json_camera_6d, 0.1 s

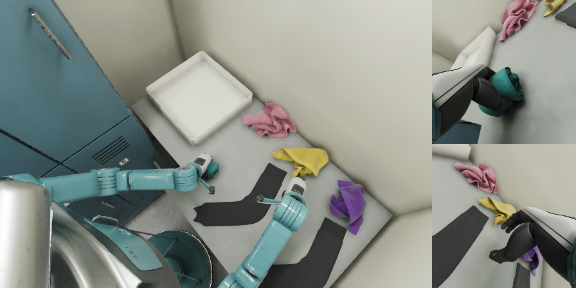R 249 172 832, 7 43 90, 57 -76 31, 60, tips 15 9 124, 21 84 125, 4 84 125. L -37 105 982, 7 43 90, -29 87 -39, 20, tips 15 -29 125, 21 -64 125, 4 -64 125. Base. Camera 1744, -7 -43 -90
{"right": {"position": [0.249, 0.172, 0.832], "rotation": [-0.816, -0.495, 0.298, 0.574, -0.756, 0.315], "gripper": 0.060, "thumb": [0.015, 0.009, 0.124], "index": [0.021, 0.084, 0.125], "middle": [0.004, 0.084, 0.125]}, "left": {"position": [-0.037, 0.105, 0.982], "rotation": [0.954, 0.236, -0.187, -0.293, 0.871, -0.394], "gripper": 0.020, "thumb": [0.015, -0.029, 0.125], "index": [0.021, -0.064, 0.125], "middle": [0.004, -0.064, 0.125]}, "base": [0.000, 0.000, 0.000]}

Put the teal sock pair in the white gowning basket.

{"right": {"position": [0.249, 0.172, 0.832], "rotation": [-0.816, -0.495, 0.298, 0.574, -0.756, 0.315], "gripper": 0.059, "thumb": [0.015, 0.010, 0.124], "index": [0.021, 0.084, 0.125], "middle": [0.004, 0.085, 0.125]}, "left": {"position": [-0.038, 0.102, 0.978], "rotation": [0.952, 0.241, -0.186, -0.297, 0.872, -0.390], "gripper": 0.018, "thumb": [0.015, -0.030, 0.125], "index": [0.021, -0.063, 0.125], "middle": [0.004, -0.064, 0.125]}, "base": [0.000, 0.000, 0.000]}
